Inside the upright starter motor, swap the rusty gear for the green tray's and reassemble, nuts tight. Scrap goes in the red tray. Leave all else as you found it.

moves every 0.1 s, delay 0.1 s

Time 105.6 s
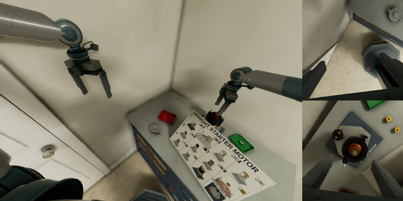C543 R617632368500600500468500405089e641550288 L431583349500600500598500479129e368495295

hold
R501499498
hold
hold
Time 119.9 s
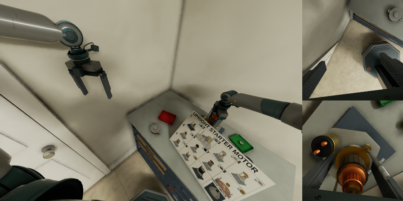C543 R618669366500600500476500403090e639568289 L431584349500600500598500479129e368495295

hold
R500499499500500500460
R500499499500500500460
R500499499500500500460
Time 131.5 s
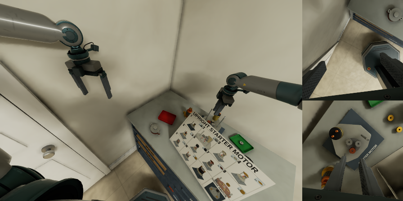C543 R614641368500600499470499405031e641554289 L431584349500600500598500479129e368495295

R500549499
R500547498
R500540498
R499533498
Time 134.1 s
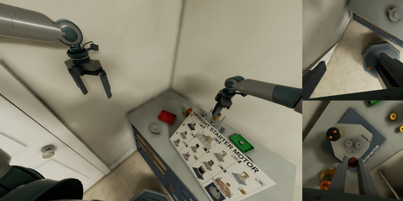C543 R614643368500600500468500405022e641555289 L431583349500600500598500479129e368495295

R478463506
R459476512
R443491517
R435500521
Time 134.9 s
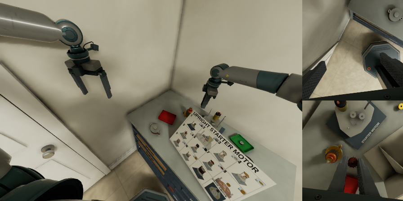C543 R589632376500600499468499405022e628549301 L431583349500600500598500479129e368495295

R438534518
R440536518
R441539518
R443540518
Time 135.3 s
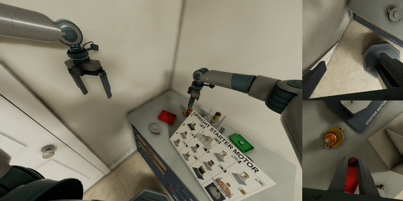C543 R570642382500600499468499405022e613555311 L431583349500600500598500479129e368495295

R445543517
R447545516
R449546515
R452545514
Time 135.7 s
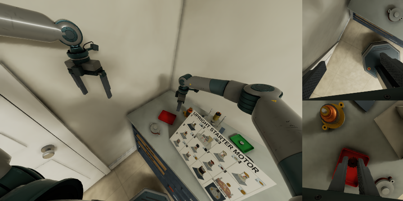C543 R552655388500600499468499405022e597565319 L431583349500600500598500479129e368495295

R459538512
R469529509
R481517505
hold
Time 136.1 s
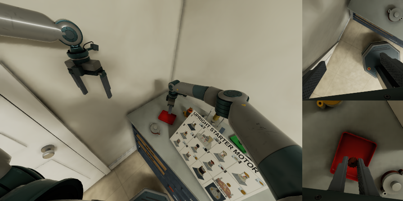C543 R539668392500600499468499405022e580574322 L431583349500600500598500479129e369494294

hold
hold
hold
hold
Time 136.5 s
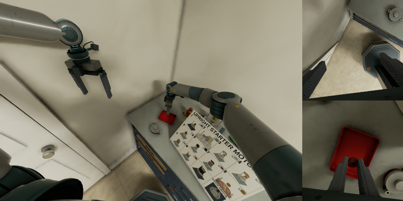C543 R536670393500600500468500405022e577576323 L431583349500600500598500479129e369494295

R500509498
R501519498
R501529498
R502532498501500500500
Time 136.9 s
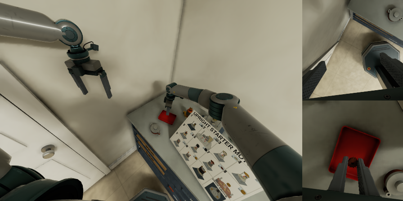C543 R536674393500600499469499405022e576578322 L431583349500600500598500479129e369494295

R501528498
R501523498
R501518498
R501515498
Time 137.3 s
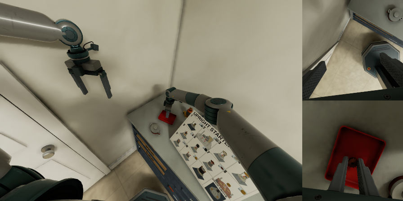C543 R536682393500600500469500405022e572584321 L431583349500600500598500479129e368494295

R501510498
R501505498500500500514
hold
hold
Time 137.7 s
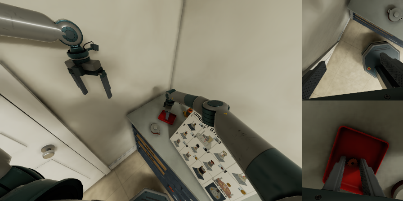C543 R536686393500600500469500405036e570586321 L431583349500600500598500479129e369494295

hold
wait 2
R501485498
R502471498
R509456497
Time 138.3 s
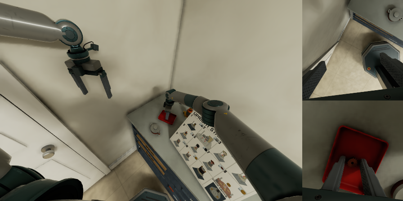C543 R536685393500600500469500405036e570586321 L431583349500600500598500479129e369494295

R518450495500500500503e532465503
R531446492
R543445490
R551445487
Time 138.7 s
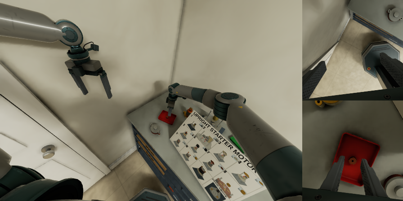C543 R542670392500600500469500405039e581576322 L431584349500600500598500479129e369495295

R555446486
R558449484
R560451483
R561454481
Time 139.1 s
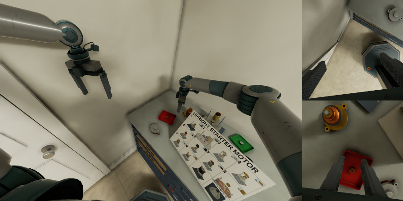C543 R558654388500600500469500405039e599565318 L431584349500600500598500479129e368495295

R562455480
R562456479
R563458479
R564463477
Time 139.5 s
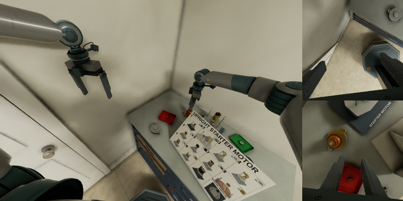C543 R577640383500600500469500405039e616556310 L431584349500600500598500479129e368495295

R566471474e541483468
R568482470e542490464
R570491468e541495462
R571496466e540497459
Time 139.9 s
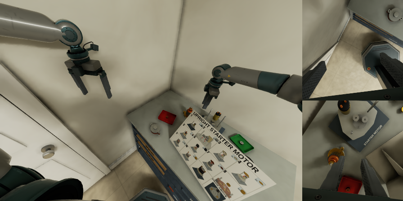C543 R598631375500600500469500405039e630549299 L431583349500600500598500479129e368495295

R570498465
R569499463
R568499462
R568500460
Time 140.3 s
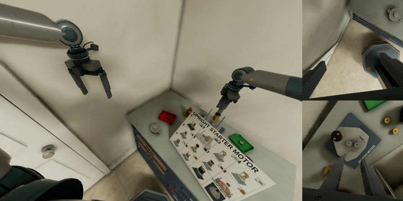C543 R619631365500600500469500405039e642549286 L431583349500600500598500479129e368495295

R566501459
R564507458
R561516459
R553531463e517514466
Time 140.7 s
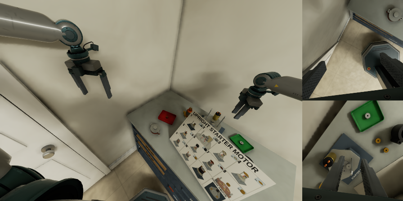C543 R639632353500600500469500405039e652550271 L431583349500600500598500479129e368495295

R544546468e511518477
R535558473e507523483
R529565476e504527489
R527568477e502529492
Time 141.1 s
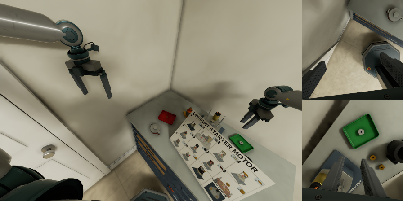C543 R653647344500600500469500405039e657555262 L431584350500600500598500479129e368495296

R526568478e499529497
R525567479e497529500
R523565479
R519555483
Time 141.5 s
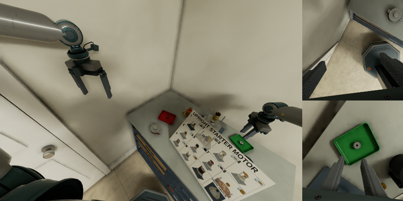C543 R662668337500600499469499405039e658564260 L431584350500600500598500479129e368495295

R514541487
R508523492
R504511495
hold
